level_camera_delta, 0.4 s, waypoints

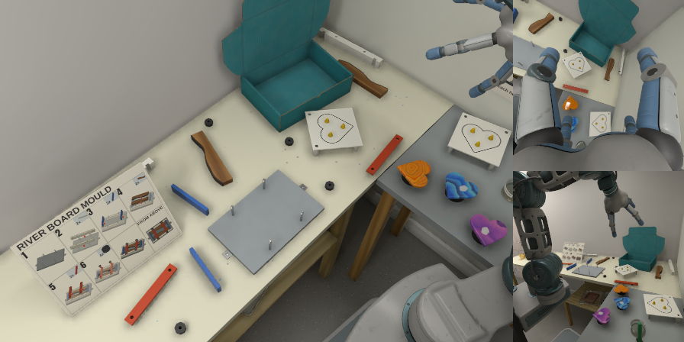R 413 618 709, -42 73 54, 87 17 45, 160, tips 0 -93 158, 93 0 158, 0 93 158, -93 0 158. Base. Camera 1049, -1 83 56, 100 1 0

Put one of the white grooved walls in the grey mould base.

R498500501500500500500 B525500508
